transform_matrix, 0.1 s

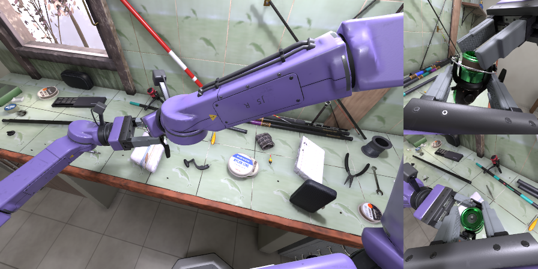R 494 65 301, 68 40 -61, 50 -86 0, 41. L 491 69 252, -6 -100 1, -100 6 1, 62. Base. Head -9 50. Camera 126 -11 656, 63 -10 -77, -15 -99 0
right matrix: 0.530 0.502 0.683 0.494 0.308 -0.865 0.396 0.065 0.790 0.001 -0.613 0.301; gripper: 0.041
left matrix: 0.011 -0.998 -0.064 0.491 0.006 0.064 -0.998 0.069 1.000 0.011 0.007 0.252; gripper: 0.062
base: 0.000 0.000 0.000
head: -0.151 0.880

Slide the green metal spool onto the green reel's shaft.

right matrix: 0.531 0.501 0.683 0.494 0.311 -0.865 0.394 0.064 0.789 0.004 -0.615 0.298; gripper: 0.035
left matrix: 0.011 -0.998 -0.063 0.492 0.008 0.063 -0.998 0.069 1.000 0.011 0.008 0.253; gripper: 0.052
